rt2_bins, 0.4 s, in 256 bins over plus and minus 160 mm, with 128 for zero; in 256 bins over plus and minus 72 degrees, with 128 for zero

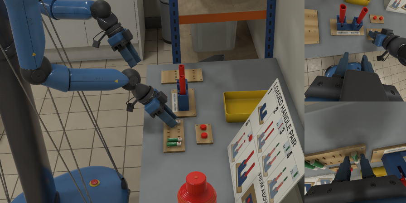R 468 -117 27, 60 0 -80, 1 100 0, 28. L 339 55 179, 49 -30 -82, -27 -94 19, 36. Base. Camera 509 -1600 1075, -6 84 -54, 100 2 -8

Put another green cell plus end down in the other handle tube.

0 128 128 128 128 128 128 255 128 128 128 128 128 128 157 128 128 128
